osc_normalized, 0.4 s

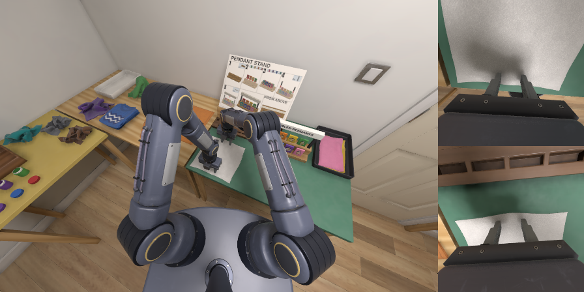R 596 9 18, 0 0 -100, -34 -94 0, 44. L 401 83 18, 0 0 -100, -33 -94 0, 42. Base. Head 5 55. Camera 46 7 758, 57 5 -82, 9 -100 0

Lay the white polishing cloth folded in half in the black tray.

[-0.001, 0.002, -0.038, 0.000, 0.000, 0.000, 0.21, -0.002, 0.001, -0.026, 0.000, 0.000, 0.000, 0.23, 0.000, 0.000, 0.000, 0.000, 0.000]
